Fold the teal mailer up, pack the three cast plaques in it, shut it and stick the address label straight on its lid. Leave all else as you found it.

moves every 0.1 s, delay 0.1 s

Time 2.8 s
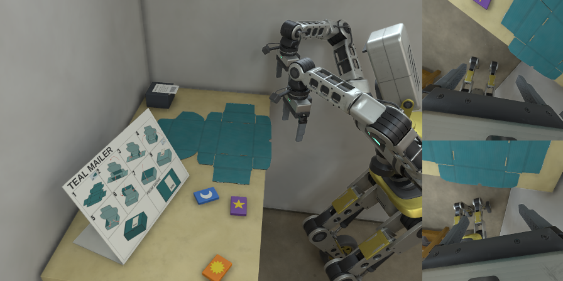C537 R572676578500600500480500598110e630640617 L567676502500600500480500598110e614635449

hold
R500498500 L500498500
R500492500e500492500 L500492500e500492500
R500484500e500483500 L500484500e500483500
R500477500e500478500 L500477500e500478500
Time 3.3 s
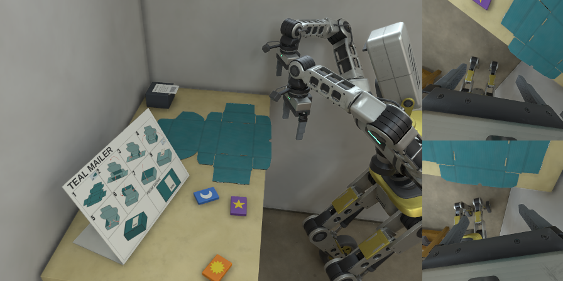C537 R572671578500600500480500598110e630636617 L567671502500600500480500598110e614631449

R500473500e500477498 L500473500e500478501
R500475500e500477499 L500475500e500479501
R500479500e500479500 L500479500e500479500
R500481500e500480501 L500481500e500479500
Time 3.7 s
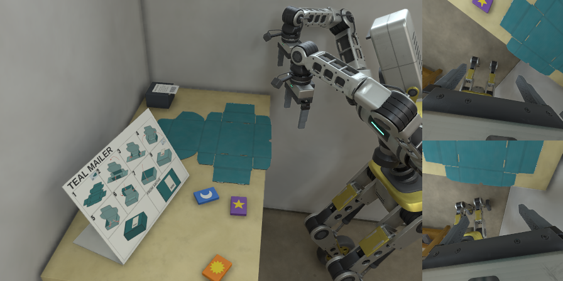C537 R572662578500600500480500598110e630626617 L567662501500600500480500598110e614621449

R500480500e500480500 L500480500e500479500
R500480500e500480500 L500480500e500480500
R500485500e500482501 L500485500e500481498
R500493500e500489502 L500493500e499487498
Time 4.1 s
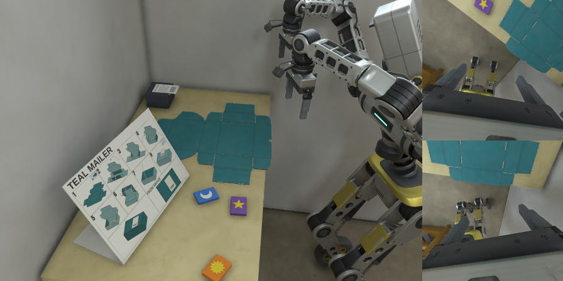C537 R572653578500600500480500598110e630618617 L567653501500600500480500598110e614612449

hold
hold
hold
hold
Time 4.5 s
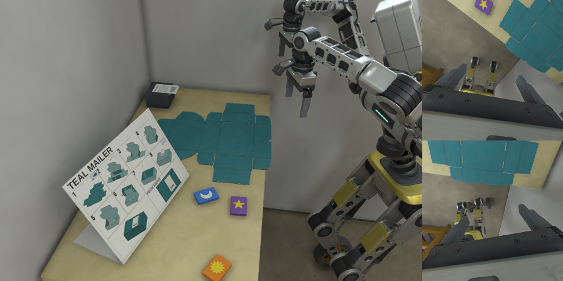C537 R572653578500600500480500598110e630617617 L566653501500600500480500598110e614611449

hold
B506500501
B519500503
B535500505
B547500506
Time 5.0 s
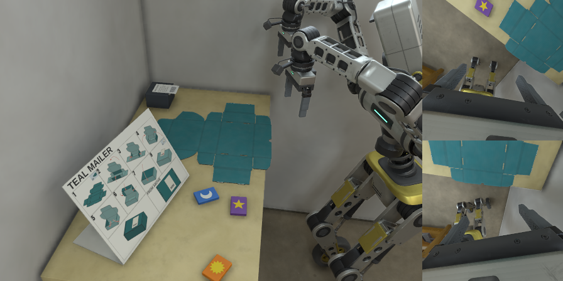C537 R567653576499600500480500598110e621617616 L562653500499600500480500598110e607611447

B554500507
B556501508
B554501508
B546500506
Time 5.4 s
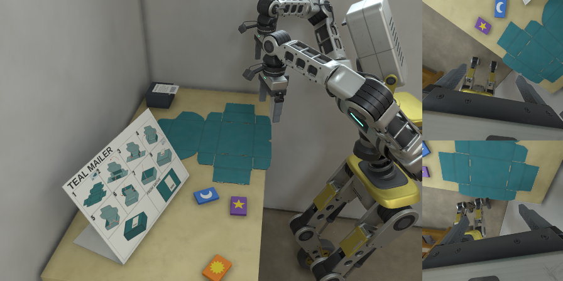C537 R539653568500600500477500597110e595617609 L536653491500600500477500597110e585611440

B534500504
B519500503
hold
hold
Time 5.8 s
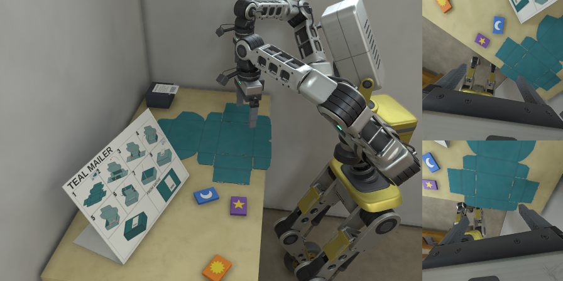C537 R528653565500600500476500597110e584617607 L526653488500600500476500597110e575611437

hold
hold
hold
hold
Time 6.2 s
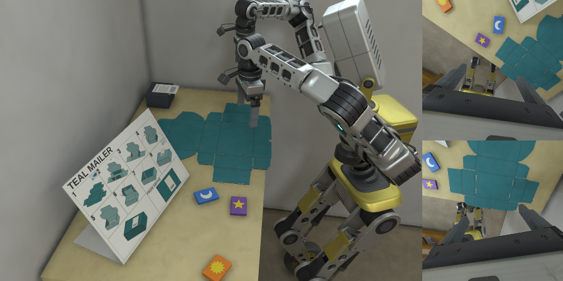C537 R529653565500600500476500597110e585617607 L527653489500600500476500597110e576611438

hold
hold
R500500501500501500500
R500501504499502500500
R500502507498504501500
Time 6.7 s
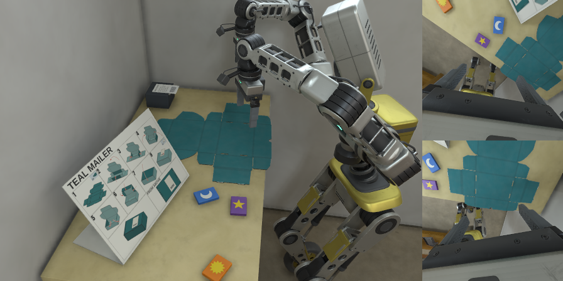C537 R529653566500600499478501598110e585617607 L526653488500600500476500597110e576611438

R499503509497505501500e506506507
R499503511496506501500e508507508
R499504513495508501500e508511510
R499506514494510502500e508514512
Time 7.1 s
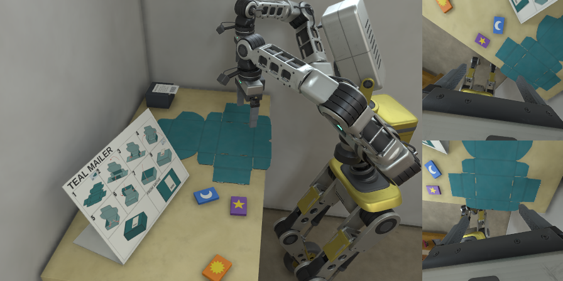C537 R529655571498600493487506599110e588621611 L526653488500600500476500597110e576611438

R498508515494510501500e509516513
R498511516493511501500e508518513
R498513515492511500500e508522514
R498515513491511500500e506524514
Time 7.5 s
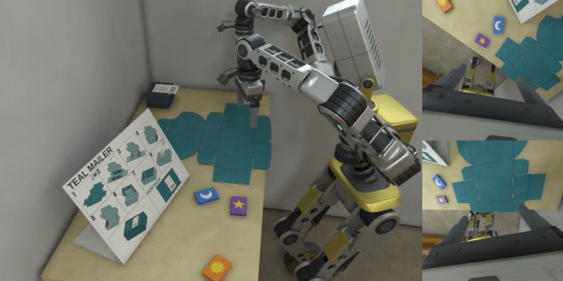C537 R528659577495598483504518598110e592630617 L526653488500600500476500597110e576611438

R496517510490511500500e504526513
R495520507490511499500e502528512
R494522503490510498500e498531511
R492523498490508497500e494531509
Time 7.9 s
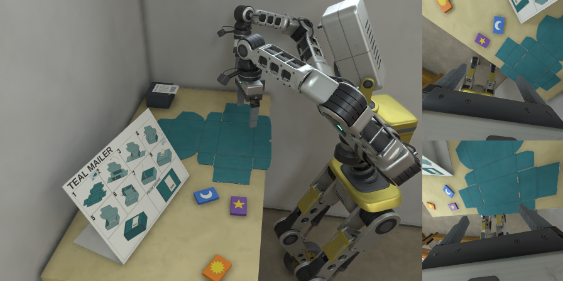C537 R525669580492594467521534591110e593642623 L526653488500600500476500597110e576611438

R491524493490507497500e492531507
R489524488490505497500e488532505
R488524482491503496500e482530502
R488525478493501496500e480526500
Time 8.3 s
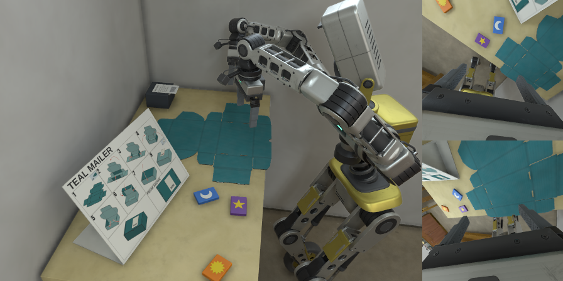C537 R521680574495589454530546584110e587656625 L526653489500600500476500597110e576611438

R488524474494498497500e479522498
R488523473496495498500e477519495
R489523472497493498500e476516493
R491522472499492499500e476510492 Le499498499
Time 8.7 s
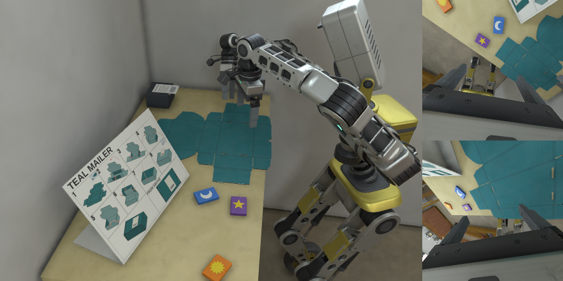C537 R516691562502586449524549583110e577665623 L526653489500600500476500597110e576611437

R492521472501491500500e477506491 Le499501499
R492519472502491501500e475503490
R494519473503491500500e476499488 Le500501500
R495517475504490501500e477496488 Le500502500
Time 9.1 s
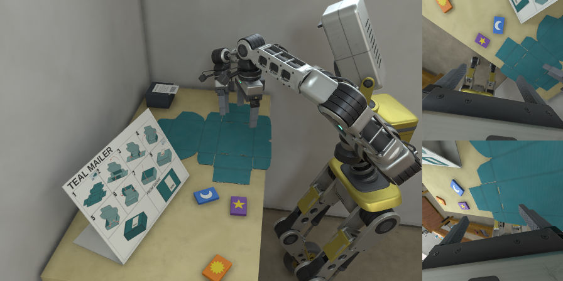C537 R512699550509588453512546588110e566666618 L526653488500600500476500597110e576611437

R495516478506490502500e478493487 Le500502501
R496515481507491502500e480491486
R496513484508491503500e482488487 Le500498499
R496512488508492503500e484487487
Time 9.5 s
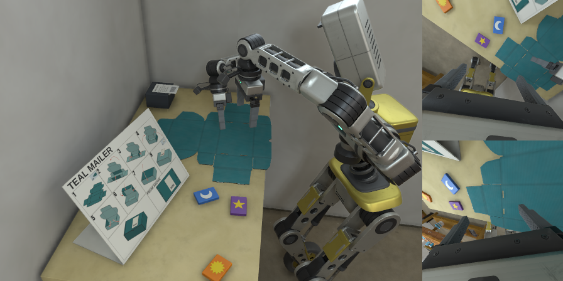C537 R511704542511592463499538593110e557662612 L526653489500600500476500597110e576611437

R495511492508493504500e487484488
R495509495509493504500e488484488
R495507498509494504500e489482487
R494507501509495504500e492482489
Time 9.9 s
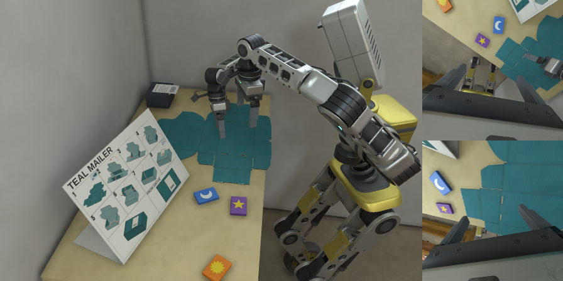C537 R508709540509597476487525596110e551655607 L526653488500600500476500597110e576612437

R494505503509495504500e493482489
R494504504508496503500e494484490
R494503506508497503500e496486492
R494502507507497504500e498487493
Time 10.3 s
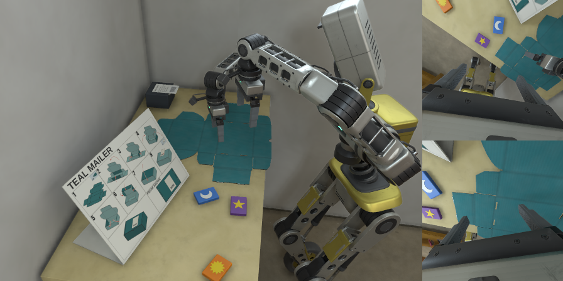C537 R505711542504600491479510597110e549648602 L526653489500600500476500597110e576612437

R495500507506498503500e499488494
R496500506505498502500e499490495
R496500505504499502500e500490496
R497500505504499502500
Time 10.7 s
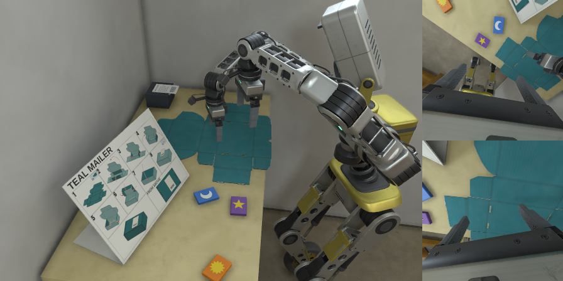C537 R503711545501600498477502597110e549643600 L526653489500600500476500597110e576612437

R498499503
hold
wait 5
R501500500
hold
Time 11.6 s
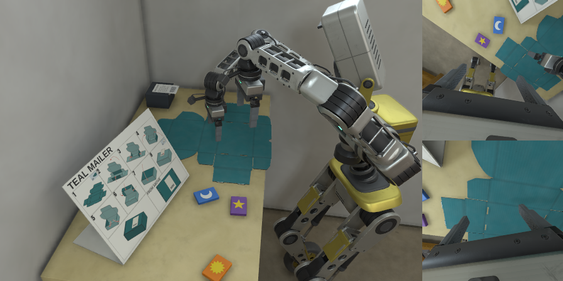C537 R503711545500600500476500597110e549642600 L526653488500600500476500597110e576612437

hold
hold
B499500495
B499500485
R500500501 B500500473
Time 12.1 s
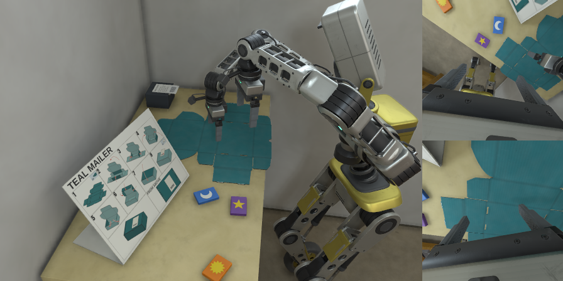C537 R504710548500600500478500598110e551642601 L526653490500600500478500598110e575612438

L500500501 B501500461
R500501501 B500500450
L500500501 B500500441
R501500501 B500500435
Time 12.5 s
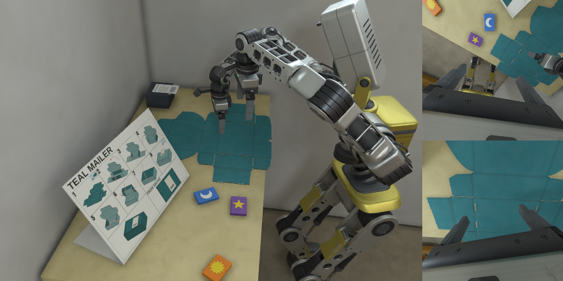C537 R512711565500600500493500600110e566642612 L526653505500600500493500600110e566612447

L500500501 B500500429
B500500425
B500500424
B500500425
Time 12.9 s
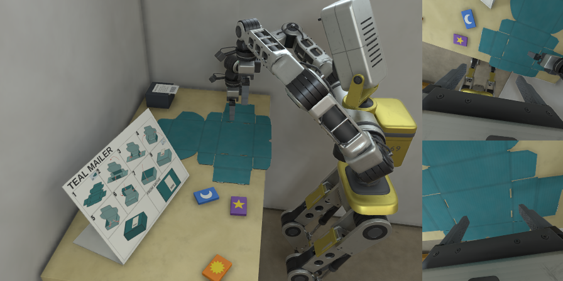C537 R527711586500600499512501599110e593643622 L529653525500600500512500599110e555612462

R500500500 L500500500 B500500428
B500500433
B500500440
B500500449
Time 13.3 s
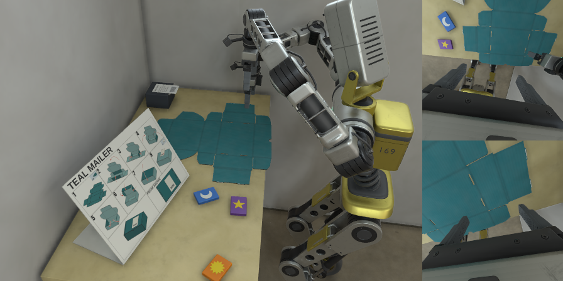C537 R550711608500600499535501594110e619643627 L537653548500600500535500594110e549612478

B500500458
L499500499 B500500469
R499500499 B500500481
hold
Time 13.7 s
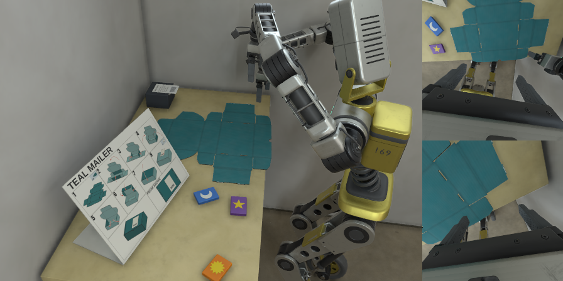C537 R561711615500600499545501590110e631643627 L542653556500600500545500590110e547612486

L499500499
hold
R500500500
hold
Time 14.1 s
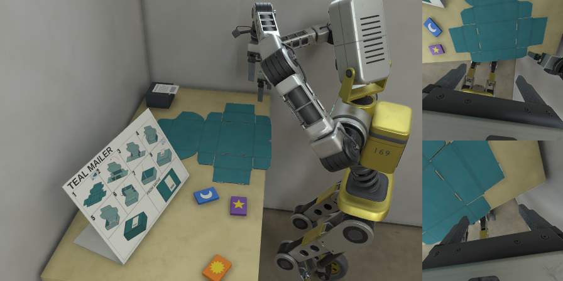C537 R561711614500600500544500590110e631642627 L542653556500600500545500590110e547612485

hold
R500505500500500500460 L495522498500497500474
R499510499500500500460e498507502 L489543497500494500500
R499512499500500500460e498511503 L486551496500493500500
R499511500500500500460e499508502 L487551496500493500500
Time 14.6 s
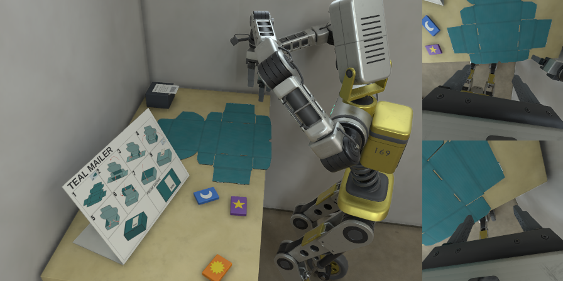C537 R561713614500600500545500590067e630645628 L539665555500600500539500592084e541615483

R499511499500499500460e498506501 L489551495500493500500
R499511499500499500466 L488550495500493500500
R499511499 L487550496500493500500e488515501
R499511499 L487550496500493500500e489515503
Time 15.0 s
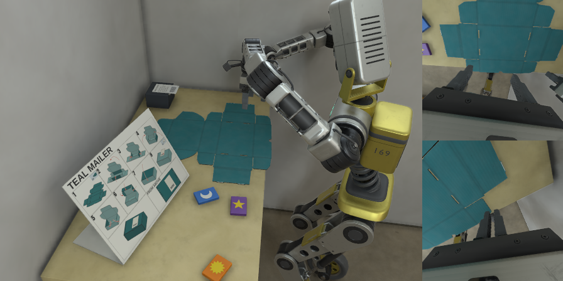C537 R560719614500600499544500590000e629647628 L533691553500600500528500596084e535622482

R499511500 L488550496500493500500e489518504
R500511500 L488550496500493500500e489520505
R500511499 L488550496500494500500e490521506
R499510499 L489548497501495500500
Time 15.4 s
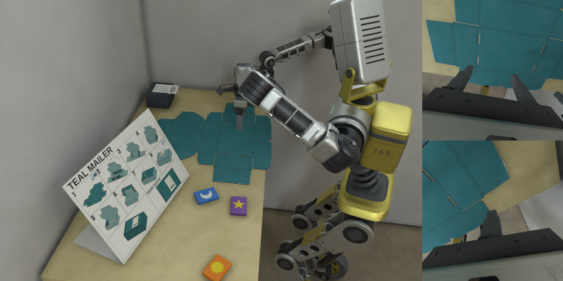C537 R560724614500600499544500590000e628649628 L527713551500600500518500598084e530631485

R499507500 L492545498500496500500
R500504500 L496542499500497500500
L499534499
R500500500 L500525500
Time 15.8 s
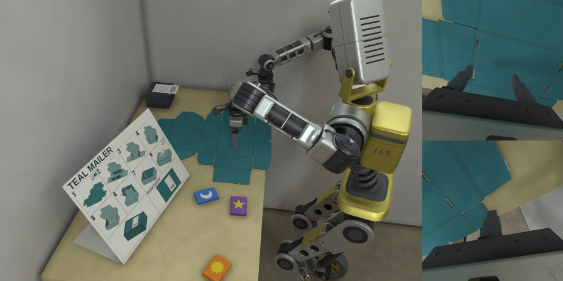C537 R560726613500600499544500590000e627650628 L525730551501600500513500599084e527641488

L499518500e496514502
L500513500e496512500
L500509500e497509500
L500510500500500500500
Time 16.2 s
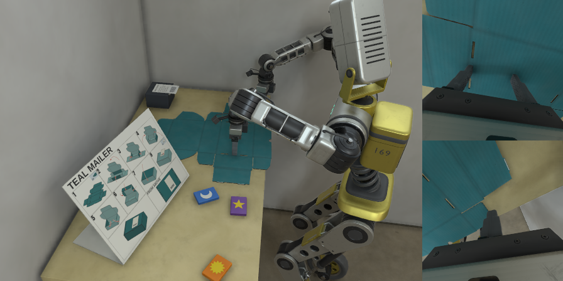C537 R560726613500600500544500590000e627649628 L525735551500600500514500599084e526644488

hold
hold
hold
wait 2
R498500502
